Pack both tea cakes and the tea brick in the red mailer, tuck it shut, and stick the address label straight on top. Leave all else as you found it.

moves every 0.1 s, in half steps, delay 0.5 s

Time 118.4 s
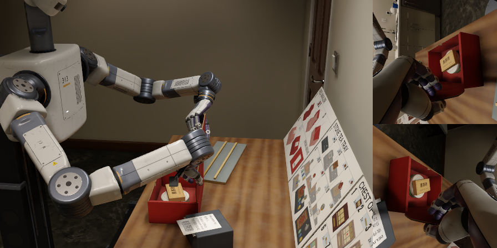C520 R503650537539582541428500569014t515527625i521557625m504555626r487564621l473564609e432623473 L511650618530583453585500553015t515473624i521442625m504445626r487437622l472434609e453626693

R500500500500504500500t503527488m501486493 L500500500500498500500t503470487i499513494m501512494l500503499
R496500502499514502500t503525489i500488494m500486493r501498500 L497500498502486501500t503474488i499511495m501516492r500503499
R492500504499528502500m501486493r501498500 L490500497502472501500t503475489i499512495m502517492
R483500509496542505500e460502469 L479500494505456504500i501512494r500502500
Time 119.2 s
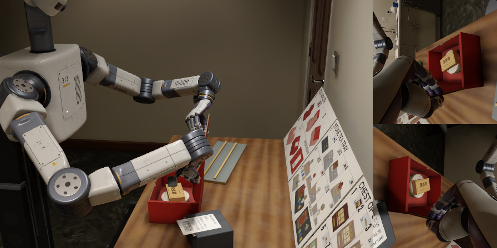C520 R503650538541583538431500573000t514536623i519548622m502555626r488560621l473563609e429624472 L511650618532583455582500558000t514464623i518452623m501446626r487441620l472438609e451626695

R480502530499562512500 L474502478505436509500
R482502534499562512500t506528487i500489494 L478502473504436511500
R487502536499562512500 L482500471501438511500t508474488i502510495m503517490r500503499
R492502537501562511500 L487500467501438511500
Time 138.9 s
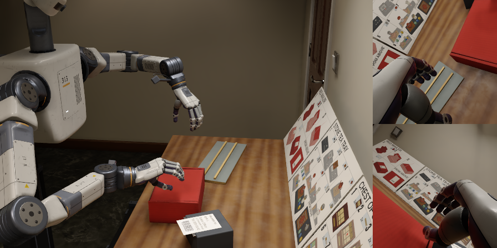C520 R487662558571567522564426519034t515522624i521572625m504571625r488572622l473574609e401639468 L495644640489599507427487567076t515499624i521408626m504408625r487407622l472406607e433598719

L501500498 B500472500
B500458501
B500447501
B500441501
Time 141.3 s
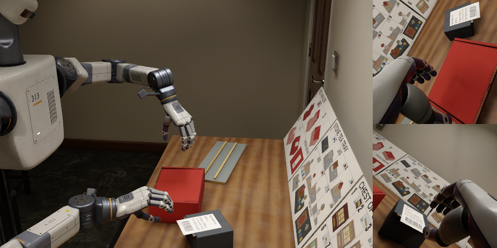C520 R480662513571567522564426519034t515522624i521572625m504571625r488572622l473574609e394639422 L487644595489599508426487566076t515499624i521408626m504408625r487407622l472406607e425598673

R527558511511498460500e521538549
R535546514509498472500e529532548
R540526513505500484500
R536516513
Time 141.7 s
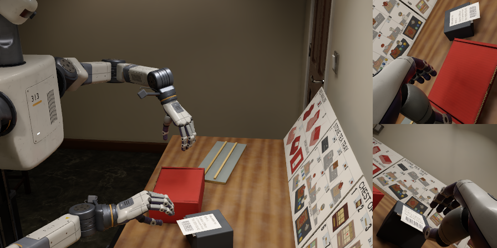C520 R481665513577559524557419517034t515522624i521572625m504571625r488572622l473574609e392641424 L487644595489599508426487566076t515499624i521408626m504408625r487407622l472406607e425598673

R528508509500500497500
R521504506
hold
hold
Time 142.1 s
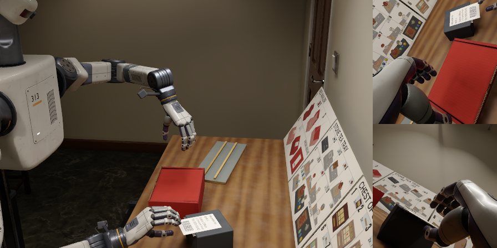C520 R489675515589537528535407511034t515522624i521572625m504571625r488572622l473574609e396649434 L487644595489599508426487566076t515499624i521408626m504408625r487407622l472406607e425598673

hold
Rt500505500i500496500m500495500r500495500l500496500
hold
Rt500505500i500496500m500495500r500495500l500496500
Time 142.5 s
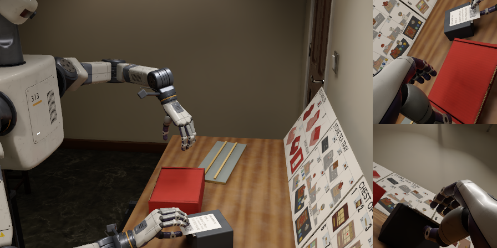C520 R493676516589535528534407511034t515522624i521572625m504571625r488572622l473574609e399650437 L487644595489599508426487566076t515499624i521408626m504408625r487407622l472406607e425598673

Rt500504500i500496500m500495500r500495500l500495500
Rt500504500i500496500m500495500r500495500l500495500
Rt500504500i500496500m500494500r500495500l500495500
Rt500504500i500495500m500494500r500495500l500495500
Rt500504500i500495500m500494500r500495500l500495500
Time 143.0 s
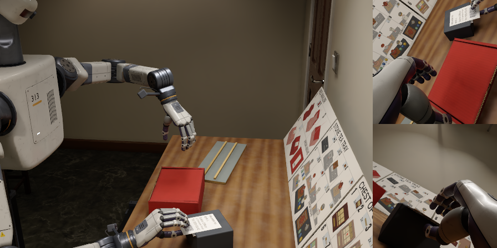C520 R493676516589536528534407511026t515526624i521568625m504567625r488568622l473571609e399650437 L487644595489599508426487566076t515499624i521408626m504408625r487407622l472406607e425598673

Rt500504500i500495500m500494500r500495500l500494500
Rt500504500i500495500m500494500r500495500l500494500
Rt500505500i500495500m500495500r500495500l500494500
Rt500505500i500495500r500495500l500494500
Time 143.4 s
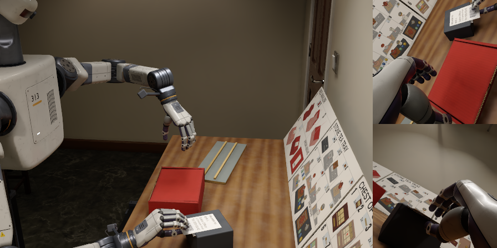C520 R493676516589536528534407511016t515531624i521564625m504560626r488562622l473565609e399650437 L487644595489599508426487566076t515499624i521408626m504408625r487407622l472406607e425598673

R500498500t500505500i500495500
R502490501t500503500m500498499r500497500l500497500
R503478500t501512495i500495497m501494497r500495500l500496500
R503456500t503524489i499489494m501491495
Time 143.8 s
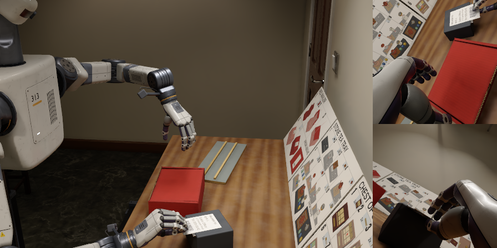C520 R493676516589536528534407511004t515536624i521557625m504553626r488555622l472558610e399650437 L487644595489599508426487566076t515499624i521408626m504408625r487407622l472406607e425598673

R500438500t504533483i499485492m501489494r501494497
R497418500500500503500t504530484r501495497
R498406503t503528485i497484492
R497402520499496502500i494485493m501489494r500499500e511484483
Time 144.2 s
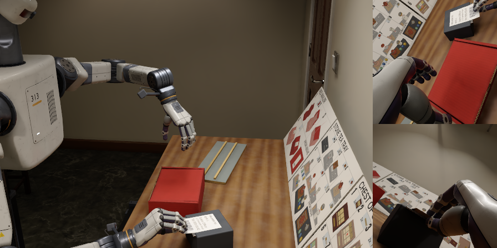C520 R493674516589536528534407511000t515539625i521552625m504552626r488551622l472552610e399650437 L487644595489599508426487566076t515499624i521408626m504408625r487407622l472406607e425598673

R494414544500490500500m501488493e522490497
R489446580500482500500m502487493e531504522
R484478609500476500500t499524488i492487493e536518545
R481498627500472500500t497515493i492488494m502493496r500501500e542524560
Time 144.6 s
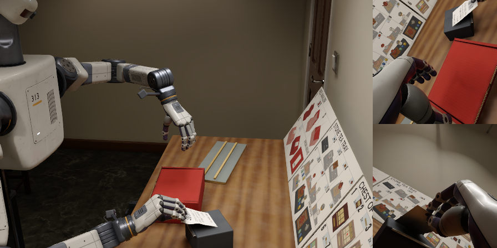C520 R493662516589537527535407511000t517542623i526551624m504551626r489544620l472549610e398648433 L487644595489599508426487566076t515499624i521408626m504408625r487407622l472406607e425598673

R481504627500472500500t499514494i492487493m500494497e542524563
R482506625500472500500t502517492i495485492m500493496e543520566
R483506621500474500500t505519490i499485493e541516567
R485504605500476500500t505522489m501493496e536512561
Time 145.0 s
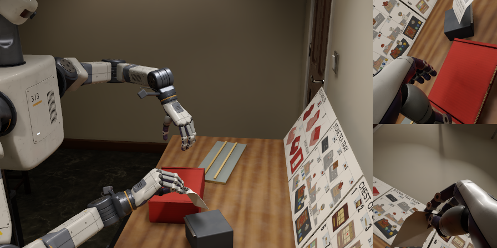C520 R491648527586537535535407514000t518547621i528550624m504546623r489544620l472549610e401646433 L487644595489599508426487566076t515499624i521408626m504408625r487407622l472406607e425598673

R487502579500482500500i499479490e527508546
R491502544t502521489m500492496e516502525
Rt502514494i493485493m500493497e507500510
Rt503511495i497488494r500501500
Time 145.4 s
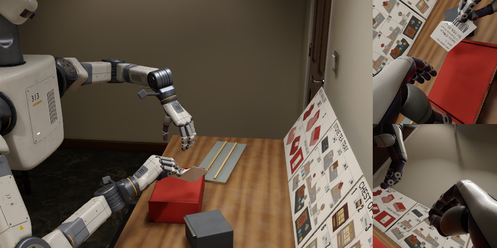C520 R487649553578537550531407520000t515546622i518555625m504548624r489545620l472549610e409651445 L487644595489599508426487566076t515499624i521408626m504408625r487407622l472406607e425598673

R501500498500498500500i497485493
Rm500494497
hold
Rt504513495
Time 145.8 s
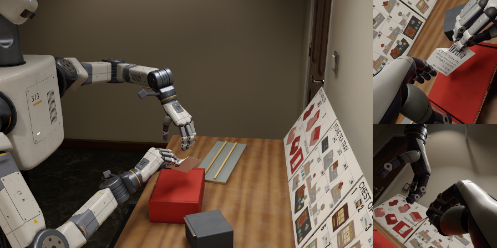C520 R485649567573537557529407523000t515548621i522552625m504548624r489545620l472549610e415653455 L487644595489599508426487566076t515499624i521408626m504408625r487407622l472406607e425598673

B500502498
B500508491
B500517481
B500526471
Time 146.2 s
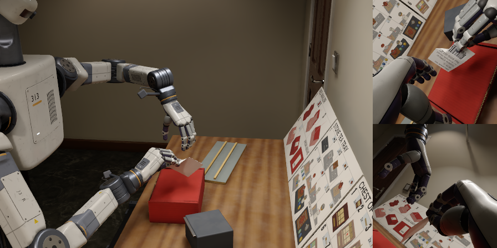C520 R485649567572537558529407524000t514547622i523551625m504547624r489546620l472549610e416653455 L487644595489599508426487566076t515499624i521408626m504408625r487407622l472406607e425598673

Rt505513494i497484492 B499535462
B498543454
B496550446
Rt506514493m502494496 B493557439
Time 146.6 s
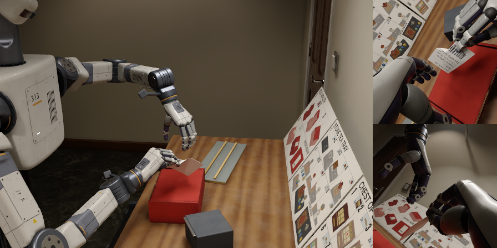C520 R486649567574537556529407523000t514547622i523552625m503547624r489546620l472549610e414653457 L489643594489599508428487568076t515499624i521408626m504408625r487407622l472406607e429598675

Rt507515493i498483491 B490562434
Ri498482491 B487566430
Ri498484492m500493496 B483567428
Rt505516492m500494497 B479567427
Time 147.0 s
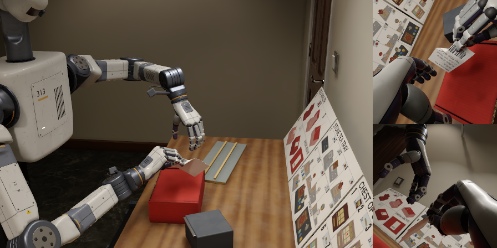C520 R490649568579537548532407519000t514547622i522552625m503547624r489546620l472549610e408652465 L496644596490599509436487575076t515499624i521408626m504408625r487407622l472406607e442598680

Rt506517492 B475566426
B472563428
Rt507518491m501494496 B471558432
B470552437
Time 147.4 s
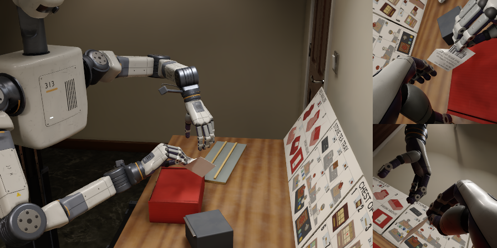C520 R494649571587537531535407513000t516547622i522552625m505548624r489546620l472549610e394652485 L505644597492599511452486587076t515499624i521408626m504408625r487407622l472406607e468598690

Rt507519490i500482491 B470546442
Ri500481491m501493496 B472539448
Rt506519490i499480490m500492496 B475532456
Rt505516493i496479489m500493497 B480524464
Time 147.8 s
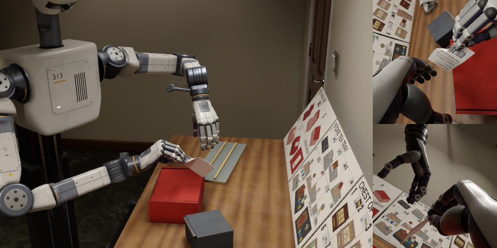C520 R493649575592537512537407505000t515547622i519553625m504547624r489546620l472549610e377652512 L509644598494599512472487595076t515499624i521408626m504408625r487407622l472406607e494598696

Rt505510496i496482491m500495498r499501500 B485517474
B490510484
Rt506512495i498482491
Ri496482490
